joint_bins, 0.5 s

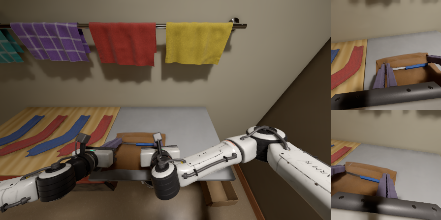R joints 65 12 -101 120 8 -97 102, 442 39 804, 79 15 -60, 13 -99 -8, 2. L joints 39 71 -77 142 -1 -63 87, 439 222 804, 79 -12 -60, -9 -99 8, 6. Torso joints 282. Base. Head 0 42. Camera 154 0 1257, 74 0 -67, 0 -100 0

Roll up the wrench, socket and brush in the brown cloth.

122 120 105 129 98 115 143 0 101 128 117 128 64 126 154 12 128 128 128 128 128 128
